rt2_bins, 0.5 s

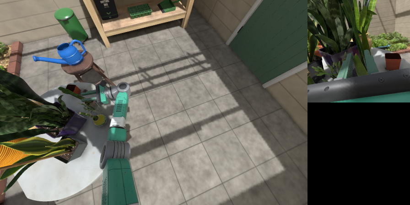R 471 408 695, -30 95 8, 95 29 8, 27. Camera 256 3 1223, 36 2 -93, 5 -100 0

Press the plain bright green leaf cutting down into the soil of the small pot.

0 119 122 145 133 102 127 192
